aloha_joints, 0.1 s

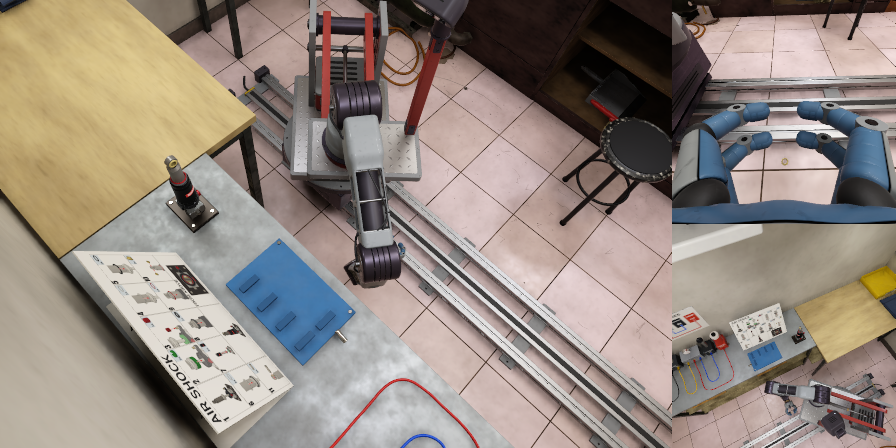R joints -10 104 98 -113 -51 67, 452 204 225, -63 62 -47, 70 71 0, 26, tips 18 -21 130, 18 21 131, -18 21 131, -18 -21 130. Torso joints 172. Base. Camera 1178 -112 1907, -43 5 -90, 0 100 6
[-0.166, 1.824, 1.706, -1.966, -0.885, 1.161, 0.21, 0.018, -0.021, 0.130, 0.018, 0.021, 0.131, -0.018, 0.021, 0.131, -0.018, -0.021, 0.130, 0.172, 0.000, 0.000, 0.000]

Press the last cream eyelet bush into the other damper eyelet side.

[-0.166, 1.816, 1.709, -1.968, -0.886, 1.166, 0.21, 0.018, -0.021, 0.130, 0.018, 0.021, 0.131, -0.018, 0.020, 0.130, -0.018, -0.021, 0.131, 0.147, 0.000, 0.000, 0.000]
